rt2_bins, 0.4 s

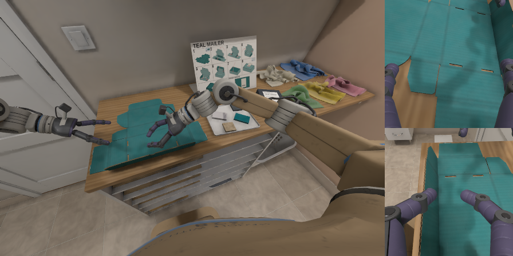R 409 49 98, 2 85 -53, 100 -3 -1, 30, tips 0 -23 146, 0 23 147. L 512 220 81, 3 -84 -54, -96 -17 21, 126, tips 0 75 146, 0 -74 147. Base. Camera 100 -20 482, 63 -19 -76, -28 -96 0

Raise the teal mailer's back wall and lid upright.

0 104 126 120 139 126 141 195 128 128 128 128 128 128 177 134 116 92 179 187 0 128 128 128 128 128 128 128 128 128
